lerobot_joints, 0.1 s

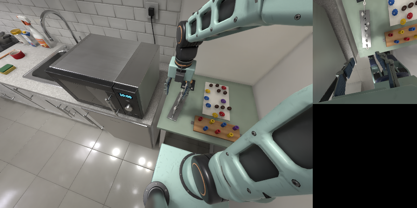R joints -25 3 1 123 0 55 27, 346 160 277, -1 0 -100, 0 -100 0, 77. Torso joints 450. Camera -14 155 722, 51 15 -85, 29 -96 0
{"j1.pos": -25.4, "j2.pos": 2.7, "j3.pos": 1.4, "j4.pos": 122.8, "j5.pos": 0.2, "j6.pos": 54.8, "j7.pos": 26.6, "grip.pos": 56, "t1.pos": 450.0}

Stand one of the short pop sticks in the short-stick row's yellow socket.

{"j1.pos": -23.1, "j2.pos": 8.3, "j3.pos": -0.2, "j4.pos": 122.9, "j5.pos": 0.3, "j6.pos": 49.1, "j7.pos": 22.7, "grip.pos": 27, "t1.pos": 450.0}
